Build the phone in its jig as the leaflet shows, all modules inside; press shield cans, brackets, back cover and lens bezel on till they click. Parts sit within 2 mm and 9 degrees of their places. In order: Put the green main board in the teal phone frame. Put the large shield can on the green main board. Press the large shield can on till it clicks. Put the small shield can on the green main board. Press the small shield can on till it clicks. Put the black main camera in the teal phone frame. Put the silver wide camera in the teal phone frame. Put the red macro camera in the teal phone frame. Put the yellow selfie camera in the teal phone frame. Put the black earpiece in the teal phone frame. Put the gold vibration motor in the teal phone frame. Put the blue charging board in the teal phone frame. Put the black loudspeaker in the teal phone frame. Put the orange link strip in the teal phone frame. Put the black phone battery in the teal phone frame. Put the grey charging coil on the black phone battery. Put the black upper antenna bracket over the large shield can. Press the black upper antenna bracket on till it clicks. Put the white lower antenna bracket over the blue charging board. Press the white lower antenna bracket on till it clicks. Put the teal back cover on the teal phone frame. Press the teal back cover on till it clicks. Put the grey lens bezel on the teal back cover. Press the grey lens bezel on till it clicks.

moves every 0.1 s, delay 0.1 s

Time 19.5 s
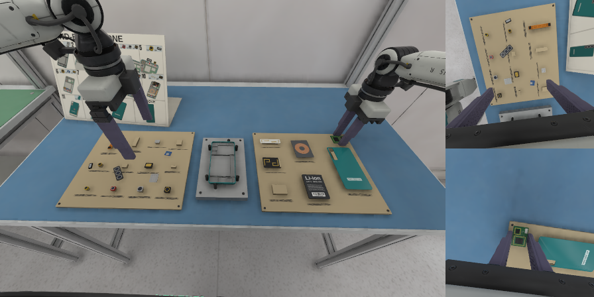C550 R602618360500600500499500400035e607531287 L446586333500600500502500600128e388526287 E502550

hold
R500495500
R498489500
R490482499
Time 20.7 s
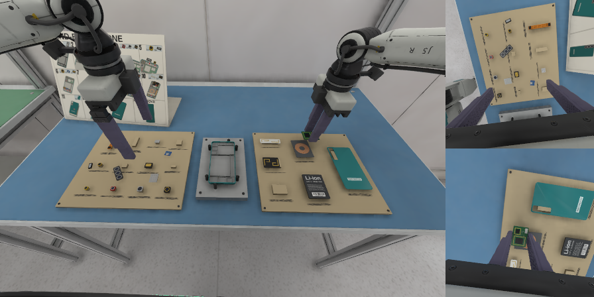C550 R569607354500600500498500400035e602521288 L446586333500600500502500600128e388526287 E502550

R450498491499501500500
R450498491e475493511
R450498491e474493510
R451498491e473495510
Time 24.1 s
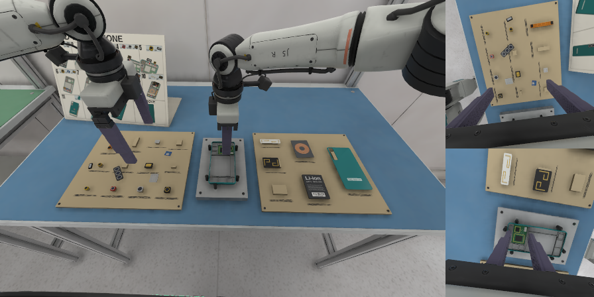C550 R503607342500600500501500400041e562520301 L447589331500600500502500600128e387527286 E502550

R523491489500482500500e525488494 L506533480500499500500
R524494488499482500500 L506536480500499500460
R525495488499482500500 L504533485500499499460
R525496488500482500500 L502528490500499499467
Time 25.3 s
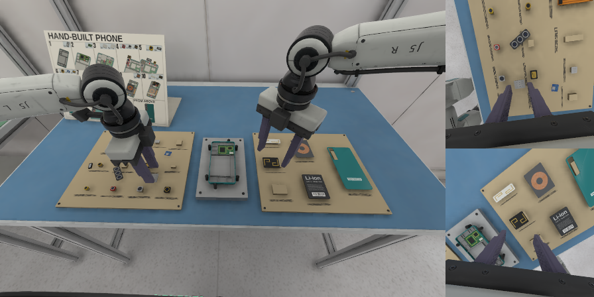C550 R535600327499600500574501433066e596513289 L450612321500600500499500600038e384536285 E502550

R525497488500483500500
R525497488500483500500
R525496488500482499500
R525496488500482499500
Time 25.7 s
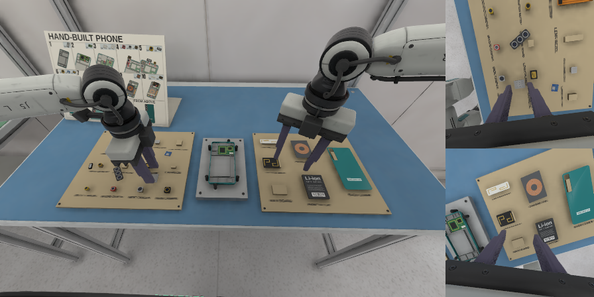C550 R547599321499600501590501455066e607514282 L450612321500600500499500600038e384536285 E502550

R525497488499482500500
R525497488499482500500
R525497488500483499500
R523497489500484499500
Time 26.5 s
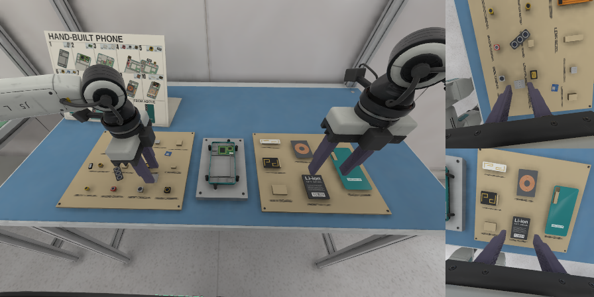C550 R565596313499600501600501498066e623518266 L450612321500600500499500600038e384536285 E502550

hold
hold
L500504500
L500509500
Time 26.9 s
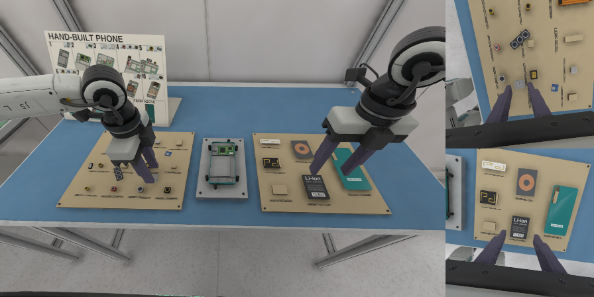C550 R565596313500600500600500498066e623518266 L450612321500600500499500600038e384536285 E502550

L500511500500499500500
L499511500
L499509500
L500506500
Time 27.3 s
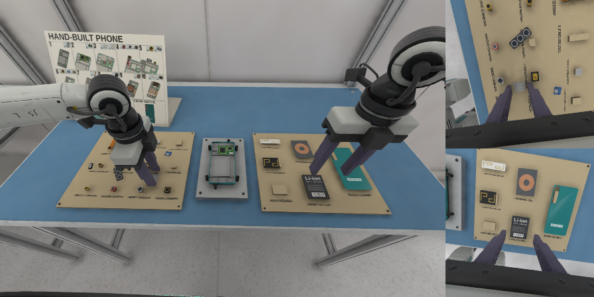C550 R565596313500600500600500498066e623518266 L450617321500600500498500600038e385538285 E502550

L500504500
L500502500
hold
L500501500500500500485
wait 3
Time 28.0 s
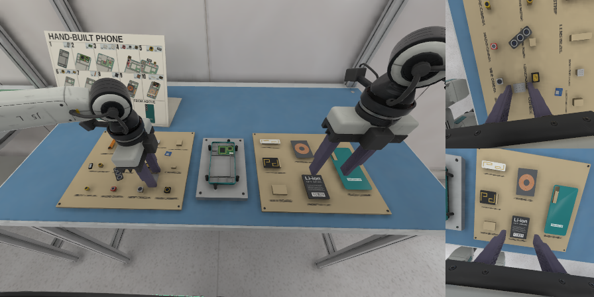C550 R565596313500600500600500498066e623518266 L450618321500600500498500600038e385539285 E502550

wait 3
L500501500500500500495
hold
hold
L500495500
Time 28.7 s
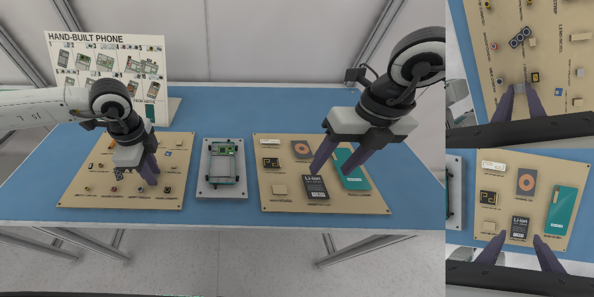C550 R565596313500600500600500498066e623518266 L450618321500600500498500600027e385539285 E502550

L501488500
L508480503
L517476507500501500500
L530480513e525488521
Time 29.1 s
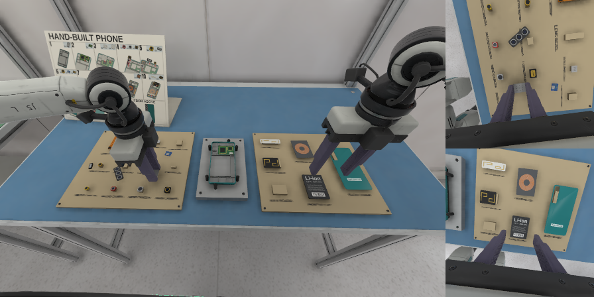C550 R565596313500600500600500498066e623518266 L452612322500600500498500600027e386537286 E502550

Re499496499 L540487518
L545493520500501500500
L546496520
L546498519501501499500
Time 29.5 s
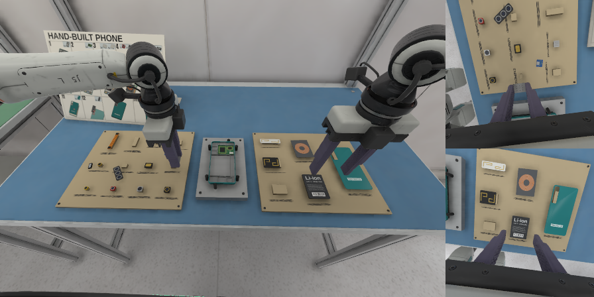C550 R565596313500600500600500498066e623517266 L469606330500600499500501600027e400533296 E502550

L546497520501501499500
L545498520501501500500
L542499518501501500500
L536501516
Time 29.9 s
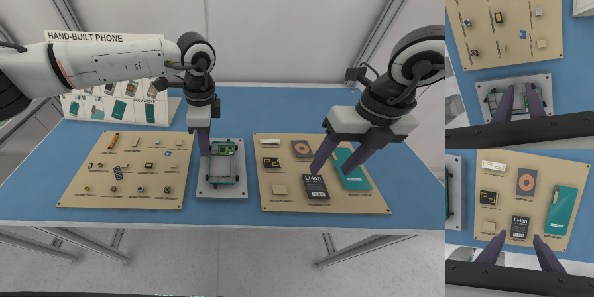C550 R565596313500600500600500498066e623517266 L487605337500600499501501600027e420533305 E502550

L528503513501501499500
L517505508
L507507504
L502505502
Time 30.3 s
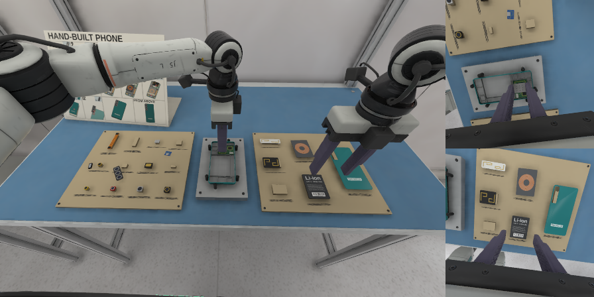C550 R565596313500600500600500498066e623517266 L500606343500600500502500600027e434535307 E502550

hold
hold
hold
L500503500
L500505500
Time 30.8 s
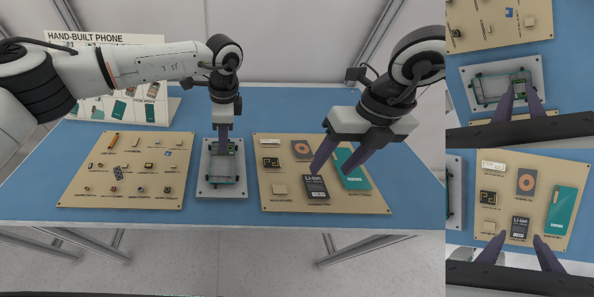C550 R565596313500600500600500498066e623517266 L500607343500600500502500600027e434535307 E502550

L500505500
L500505500
L500504500
L500502500500500500510
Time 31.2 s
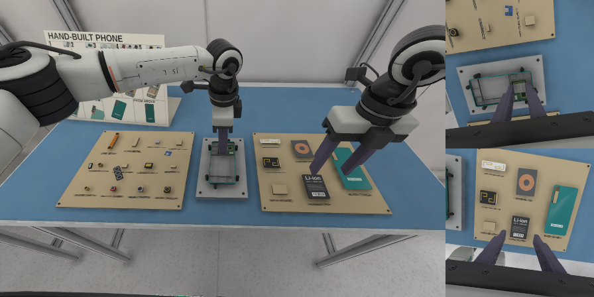C550 R565596313500600500600500498066e623517266 L500610343500600500502500600027e434536307 E502550

L500501500500500500506
hold
hold
hold
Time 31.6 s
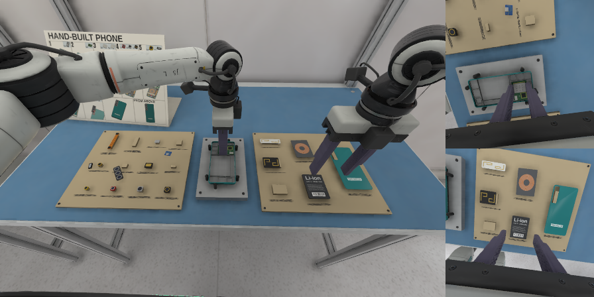C550 R565596313500600500600500498066e623517266 L500610343500600500502500600033e434537307 E502550

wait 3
L500499500
L500498500500500500467
hold
hold
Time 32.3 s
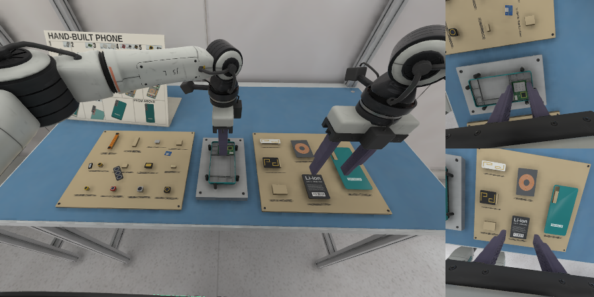C550 R565596313500600500600500498066e623517266 L500610343500600500502500600029e434536307 E502550

hold
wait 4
L499500500
hold
L499500500
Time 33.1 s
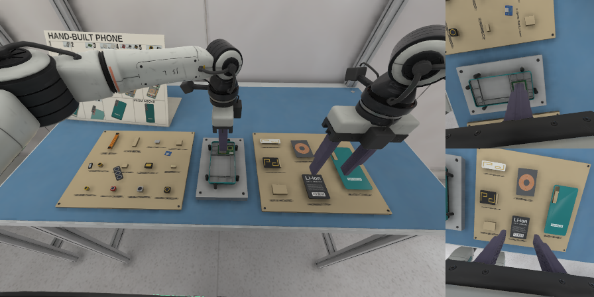C550 R565596313500600500600500498066e623517266 L500610343500600500502500600000e434536307 E502550

L499501500
hold
hold
L500501500
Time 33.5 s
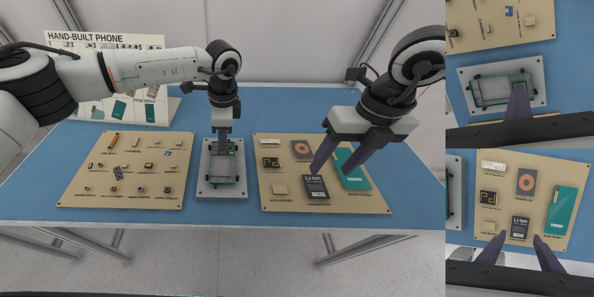C550 R565596313500600500600500498066e623517266 L500610343500600500502500600000e434536307 E502550

hold
hold
hold
L500503500
L500505500
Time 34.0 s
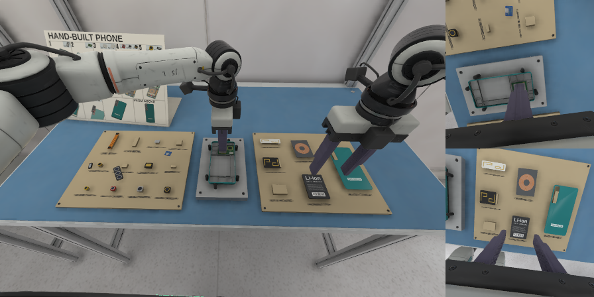C550 R565596313500600500600500498066e623517266 L500610343500600500502500600000e434537307 E502550

L500508500
L500510500
L500511500
R500501501 L499512500
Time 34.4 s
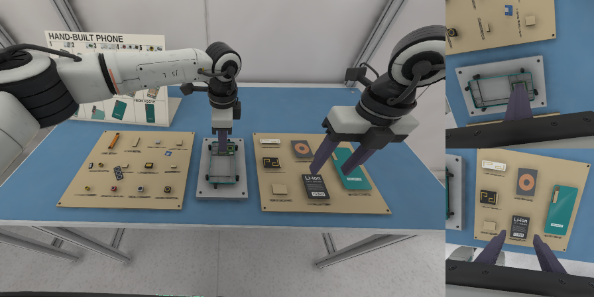C550 R565596313500600500600500498066e623517266 L500611343500600500502500600000e434537308 E502550

hold
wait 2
L499506500
L498499500
L490489502
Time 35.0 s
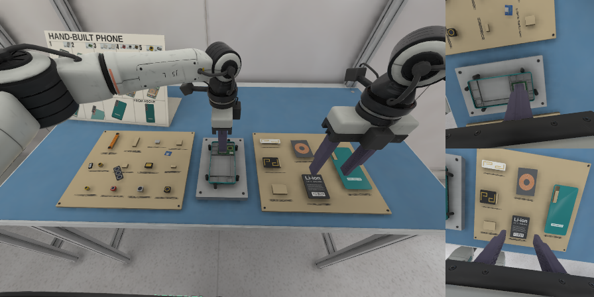C550 R565596313500600500600500498066e623517266 L500611343500600500502500600000e434537307 E502550

L480481505500500500524
L467485507
L456494510
L450500512
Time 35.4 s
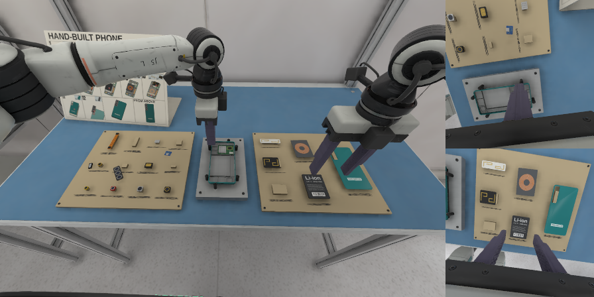C550 R565596313500600500600500498066e623517266 L489605346500600500502500600006e427534306 E502550

L449502512
L450503511
L450503511
L451504511
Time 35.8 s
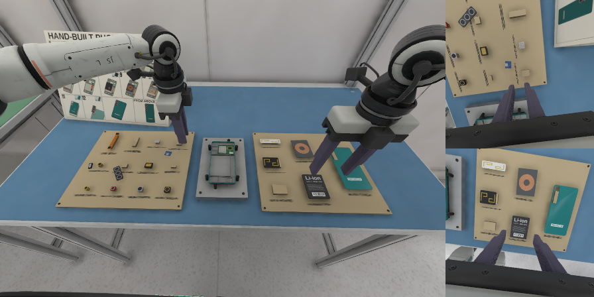C550 R565596313500600500600500498066e623517266 L466606351501600500502500600024e411535302 E502550

L454504511
L461505509500501501500
L469507507
L481508504
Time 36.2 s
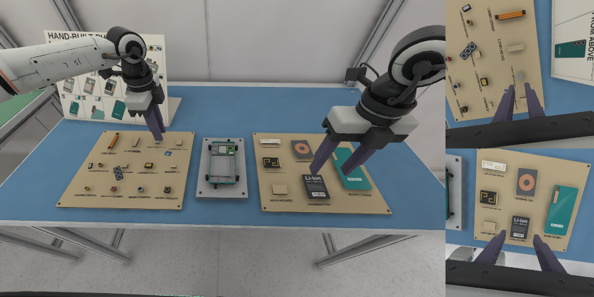C550 R565596313500600500600500498066e623517266 L448608355500600500503500600024e401536297 E502550

L492508502
L498506501
hold
L500500500
